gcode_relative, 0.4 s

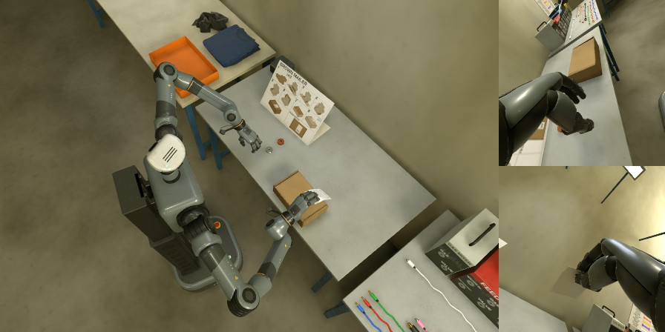R 572 -221 1102, 89 20 -41, 40 11 91, 0, tips 16 39 123, 24 50 123, 6 54 123, -13 52 120. L 443 196 973, -1 0 -100, -58 82 0, 46, tips 17 -16 124, 26 -78 124, 6 -78 124, -15 -78 121. Base. Camera 139 -645 2438, 16 44 -88, 92 -39 -3

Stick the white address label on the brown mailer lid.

T1 G91 G1 X0.6 Y1.5 Z-0.4
T2 G91 G1 X-0.1 Y1.5 Z0.0 A0.0 B0.0 C0.0 S45.8
M100 (base) 0.3 0.0 -2.2
